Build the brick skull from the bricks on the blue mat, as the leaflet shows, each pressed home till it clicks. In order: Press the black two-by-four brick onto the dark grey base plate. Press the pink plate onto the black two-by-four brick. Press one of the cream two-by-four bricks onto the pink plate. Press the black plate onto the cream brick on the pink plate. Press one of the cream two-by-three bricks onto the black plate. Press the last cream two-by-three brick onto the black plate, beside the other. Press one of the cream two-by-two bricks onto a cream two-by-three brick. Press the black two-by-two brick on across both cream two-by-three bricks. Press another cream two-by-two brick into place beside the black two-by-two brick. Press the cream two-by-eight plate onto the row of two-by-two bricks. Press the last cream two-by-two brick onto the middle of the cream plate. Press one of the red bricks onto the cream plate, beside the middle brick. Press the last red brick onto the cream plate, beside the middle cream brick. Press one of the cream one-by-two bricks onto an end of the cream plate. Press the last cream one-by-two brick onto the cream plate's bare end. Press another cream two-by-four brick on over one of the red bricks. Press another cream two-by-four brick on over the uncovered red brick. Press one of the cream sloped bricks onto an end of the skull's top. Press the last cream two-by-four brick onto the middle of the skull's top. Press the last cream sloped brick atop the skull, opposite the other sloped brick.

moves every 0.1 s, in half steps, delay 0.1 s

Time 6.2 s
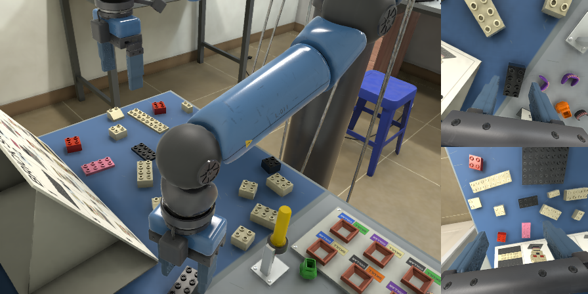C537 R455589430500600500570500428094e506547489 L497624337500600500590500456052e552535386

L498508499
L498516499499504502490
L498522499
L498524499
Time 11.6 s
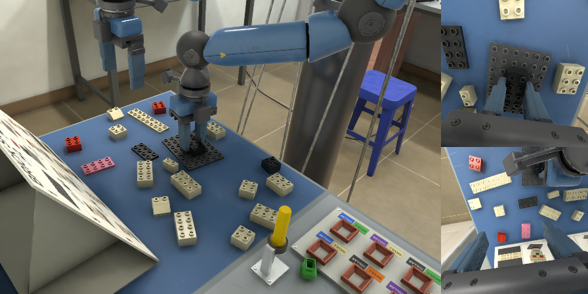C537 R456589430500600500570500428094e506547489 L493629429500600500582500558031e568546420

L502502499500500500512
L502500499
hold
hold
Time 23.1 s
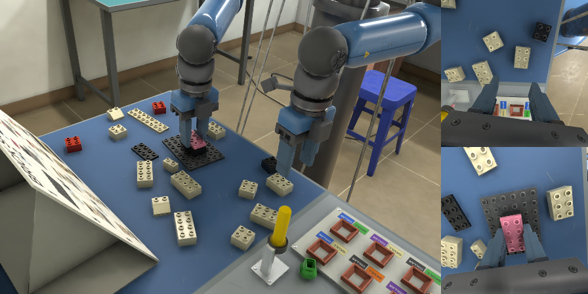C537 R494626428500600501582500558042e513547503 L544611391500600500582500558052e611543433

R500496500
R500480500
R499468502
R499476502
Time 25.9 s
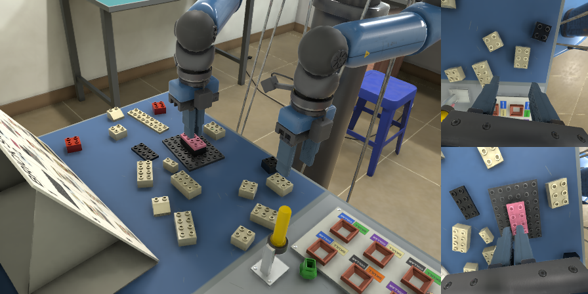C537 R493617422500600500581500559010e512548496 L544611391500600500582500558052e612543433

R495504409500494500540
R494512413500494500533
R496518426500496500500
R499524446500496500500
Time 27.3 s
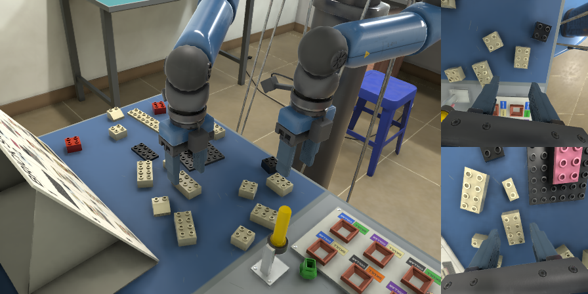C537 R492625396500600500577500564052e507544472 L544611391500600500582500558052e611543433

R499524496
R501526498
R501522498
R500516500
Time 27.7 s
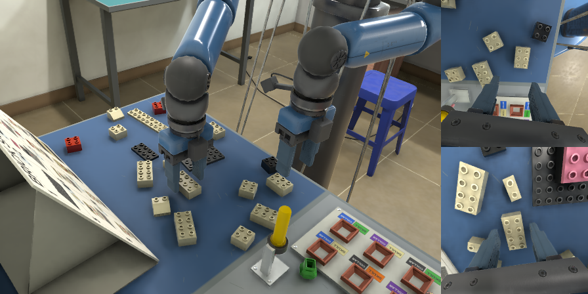C537 R492630396500600500576500565047e506544469 L544611391500600500582500558052e611543433

hold
hold
R500500500500500500460
R500500500500500500460
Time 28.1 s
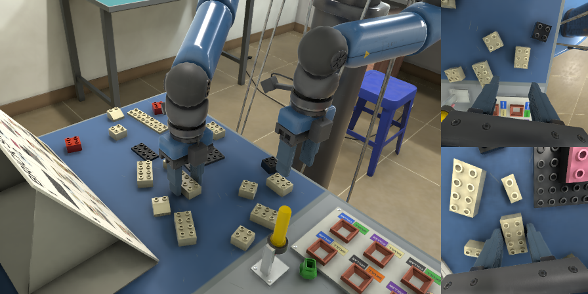C537 R492631396500600500576500565035e506543469 L544611391500600500582500558052e611543433

R500500500500500500469
hold
R500498500
R500486500
R501470502
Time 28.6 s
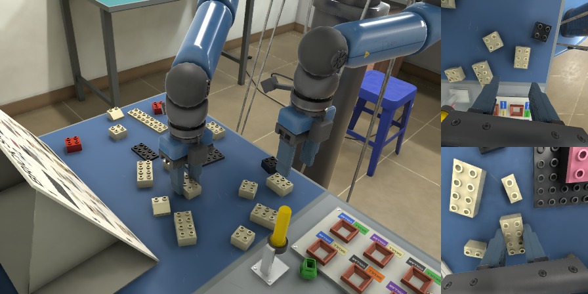C537 R492631396500600500576500565031e506544469 L544611391500600500582500558052e611543433

R502456513
R502448528
R502452557500502500500
R503462584500504500500
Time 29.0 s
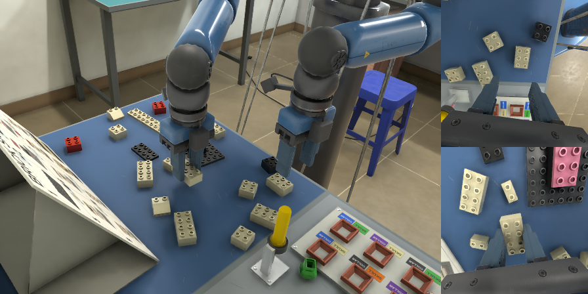C537 R492621400500600500576500565031e508546479 L544611391500600500582500558052e611543433

R505474599500506500500
R507484600500508500500
R506496587502508501500
R505508570502508501500
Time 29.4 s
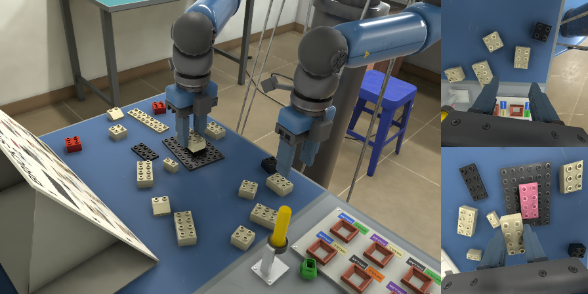C537 R493616423500600500579500561031e512547500 L544611391500600500582500558052e611543433

R502516542500506500500
R501520519500504500500
R500514506
R499504502500502500500
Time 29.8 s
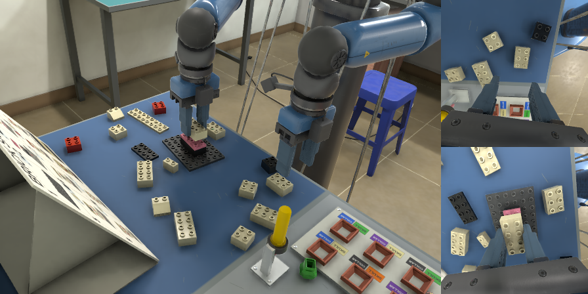C537 R494619429500600500581500558031e514547505 L544611391500600500582500558052e611543433

hold
hold
R500510500
R501518498
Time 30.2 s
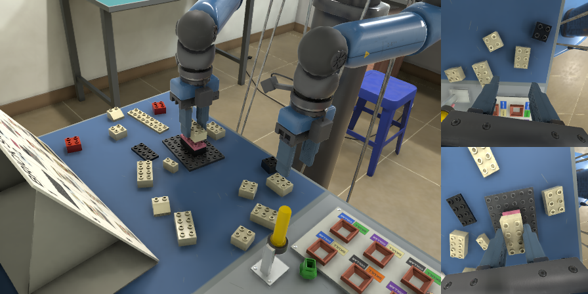C537 R493620429500600500582500558031e514547505 L544611391500600500582500558052e611543433

R501514498500502500500
R498510499
R498512499
R500520500
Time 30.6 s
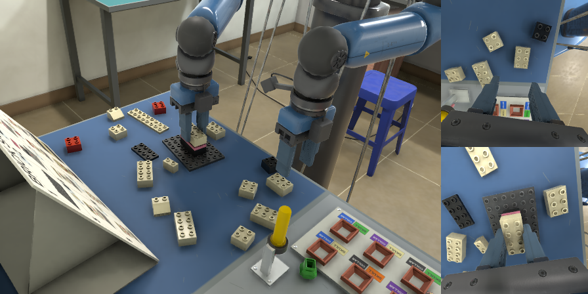C537 R493622429500600500582500557031e514547504 L544611391500600500582500558052e611543433

R501526498
R500530500
R497500497
hold
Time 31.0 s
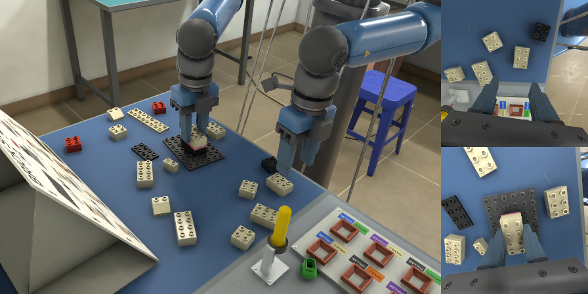C537 R494623429500600500582500557031e514547504 L544611391500600500582500558052e611543433

hold
hold
hold
R500498500500500500510
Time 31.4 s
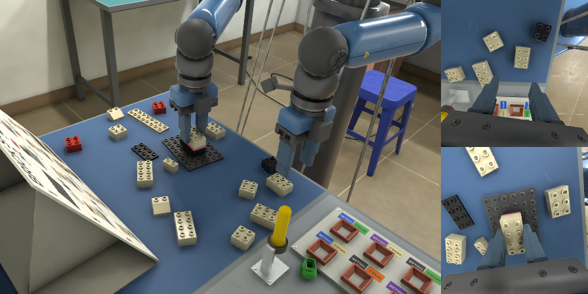C537 R493623428500600500582500557031e514547504 L544611391500600500582500558052e611543433

R502494501500500500511
hold
hold
hold
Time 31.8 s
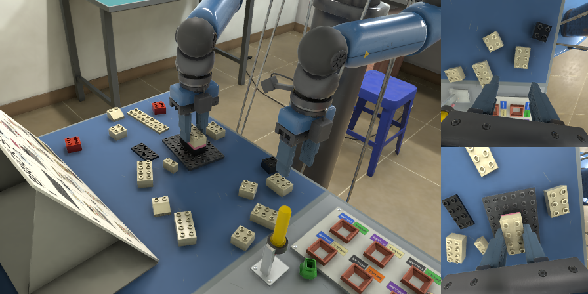C537 R493623428500600500582500557041e514547504 L544611391500600500582500558052e611543433

R500498500
R500488500
R498474499
R490464497
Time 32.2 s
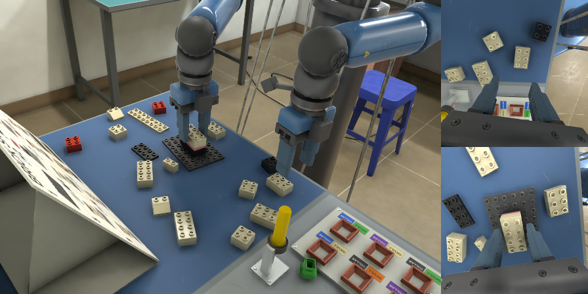C537 R493620428500600500582500557042e514547504 L544611391500600500582500558052e611543433

R476460495500500500510
R449474489500498500500
R425492485500494500500
R418510483500490500500
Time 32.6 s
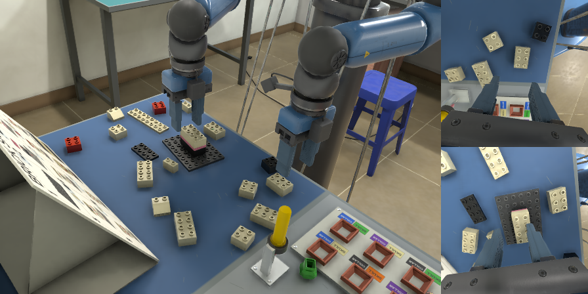C537 R485614427500600500582500558048e513547500 L544611391500600500582500558052e611543433

R420520483502488501500
R434528485501488502500
R451530490499488502500
R472528496499490502500
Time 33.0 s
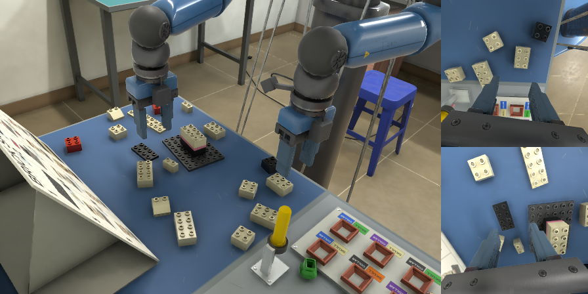C537 R469619423500600500576500565052e509547491 L544611391500600500582500558052e611543433

R488520499499492502500
R498510499
R500502500500498500500
hold
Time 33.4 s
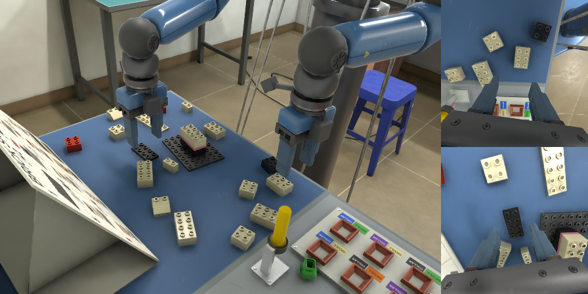C537 R467623423500600500573500568052e508547489 L544611391500600500582500558052e611543433

R500500500
R500502500
R498512501500498500500
R498524501500494500490
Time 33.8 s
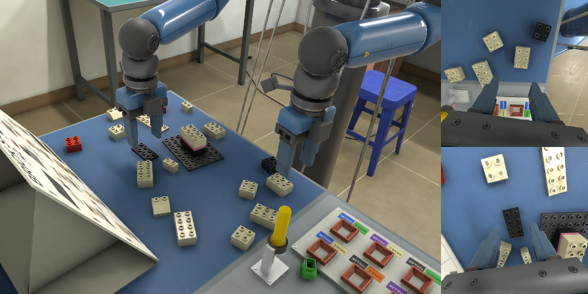C537 R467623423500600500572500569052e508547489 L544611391500600500582500558052e611543433

R498532501
R498536499
R500530500
R500518500
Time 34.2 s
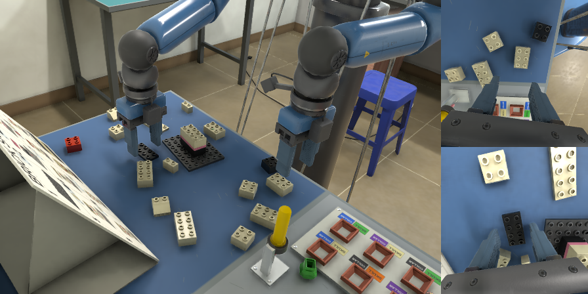C537 R466631423500600500571500571052e506547487 L544611391500600500582500558052e611543433

R500508500
R500502500
hold
R501500502500500500460
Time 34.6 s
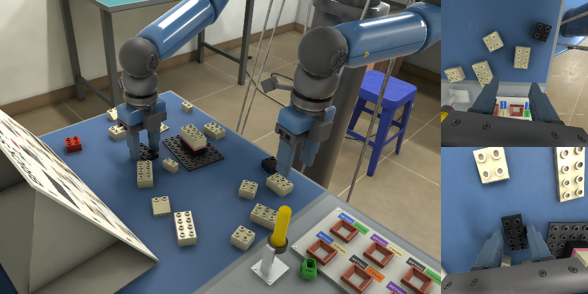C537 R466632423500600500571500571042e506547487 L544611391500600500582500558052e611543433

R500500500500500500460
R500500500500500500469
hold
R500498500
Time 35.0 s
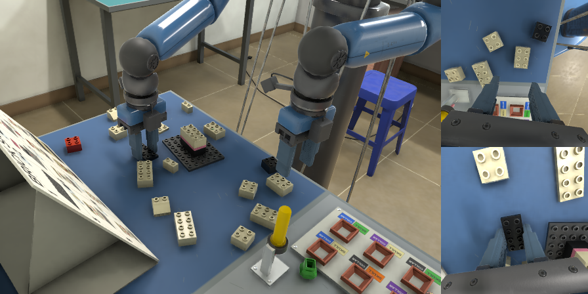C537 R466632423500600500571500571031e506547487 L544611391500600500582500558052e611543433

R500486500
R502472501
R508458502
R518448503
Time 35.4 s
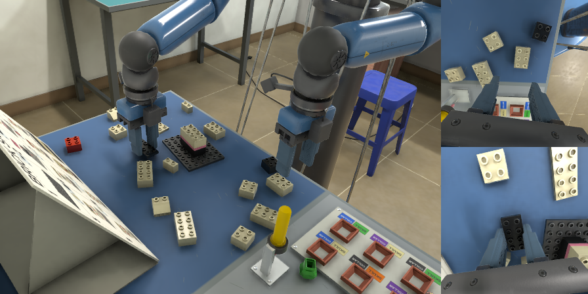C537 R467627423500600500571500571031e508547489 L544611391500600500582500558052e611543433

R541444508500504500500
R565448512500508500500
R580458517500510500500
R584468518501514498500
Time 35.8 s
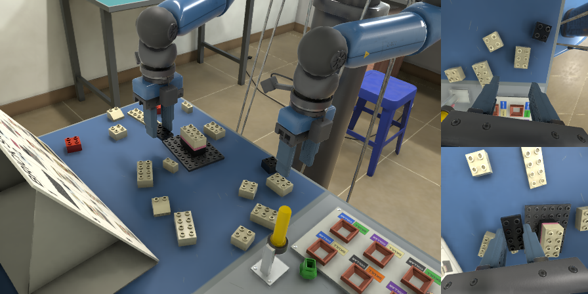C537 R479616425499600500574501567031e513547498 L544611391500600500582500558052e611543433

R575482515501516498500
R561496511501514498500
R540510507501512498500
R518516503498510499500
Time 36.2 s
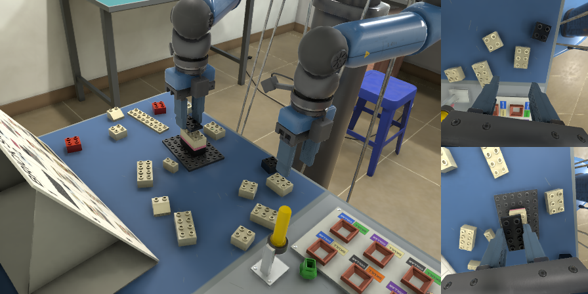C537 R492614428500600500581500559031e514547505 L544611391500600500582500558052e611543433

R506512500
R502504501500502500500
hold
R500500500
R500502500
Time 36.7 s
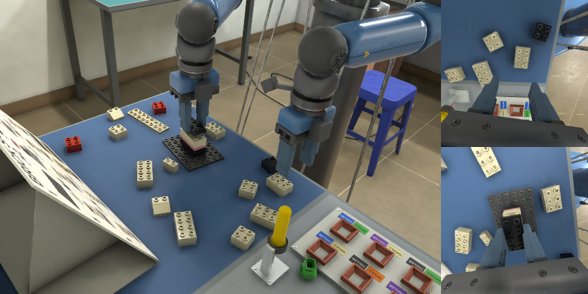C537 R493616428500600500582501557031e514547505 L544611391500600500582500558052e611543433

R500508500
R501516502
R501514502
R500510500
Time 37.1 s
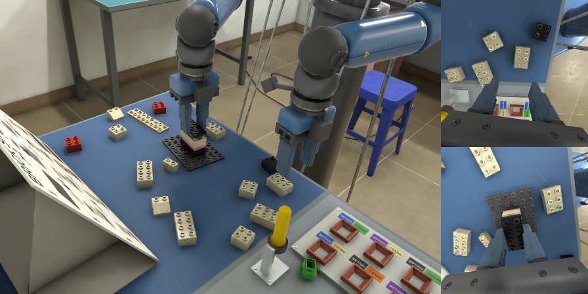C537 R493618428500600500582500557031e514547505 L544611391500600500582500558052e611543433

R500510500
R500516500501500498500
R500522500
R500526500
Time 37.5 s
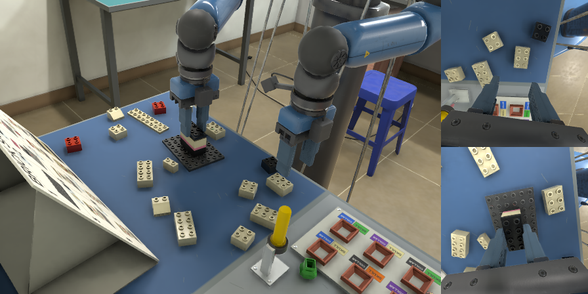C537 R493619428500600500582500557031e514547504 L544611391500600500582500558052e611542433

hold
hold
hold
R500512500500500500510
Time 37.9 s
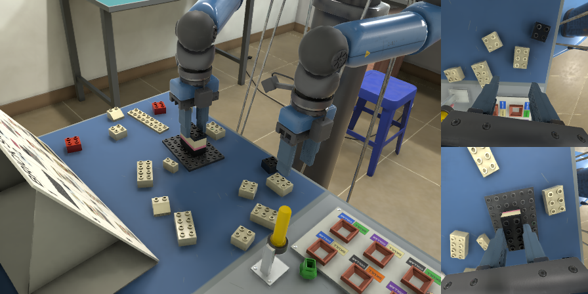C537 R493620428500600500582500557031e514547504 L544611391500600500582500558052e611542433

R500504500500500500511
R500502500
hold
hold
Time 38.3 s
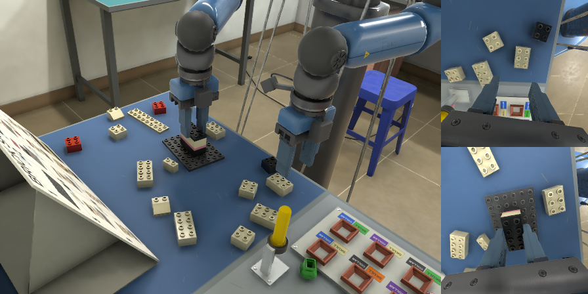C537 R493620428500600500582500557042e514547505 L544611391500600500582500558052e611543433

hold
hold
R500498500
R500486500 L498502508500498500500
R501472502 L496506515500496500500
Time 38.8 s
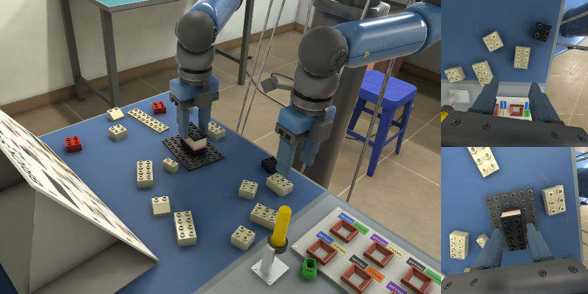C537 R493618428500600500582500557042e514547505 L544611392500600500581500559052e612543433

R510464515500498500500 L495520524500494500500
R522466531500494500496 L494534527500494500500
R536492554500492500500 L492542529500494500500
R547522570500490500500 L493544525500492500500
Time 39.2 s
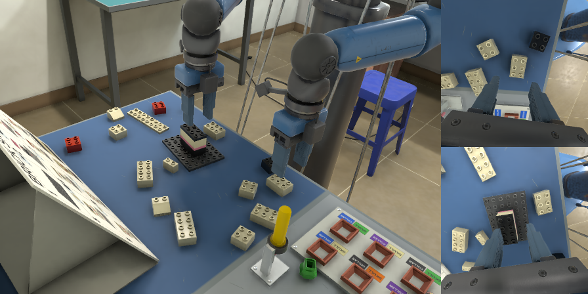C537 R498613435500600500580500560042e515546513 L542618397500600500579500562052e613543430

R543538567500490500500 L495536517500492500500
R532542549500490500500 L497526510
R519540528501492498500 L497514503
R511532513501494498500
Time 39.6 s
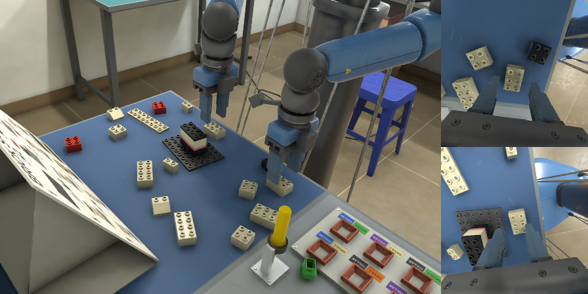C537 R505623447500600500575500566038e515543523 L542624400500600500576500565052e613543428

R505518506
R502506501500498500500
R500500500
hold
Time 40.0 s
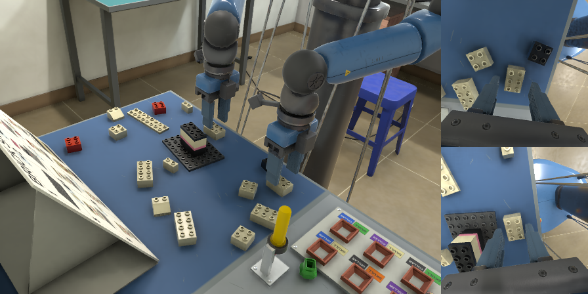C537 R506624447500600500574500567038e515543523 L541624400500600500576500565052e613543428

hold
R501508498
R501518498500498500500
R501526498
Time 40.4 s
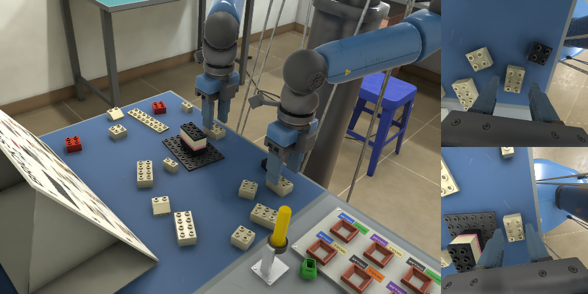C537 R506626447500600500574500567038e515543523 L541624400500600500576500565052e613543428

R500528500
R500522500
R500514500
R500506500
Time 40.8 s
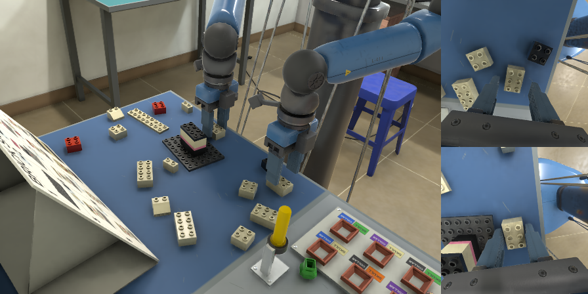C537 R506631447500600500574500567038e514544521 L541624400500600500576500565052e613543428

hold
hold
R500500500500500500462
hold
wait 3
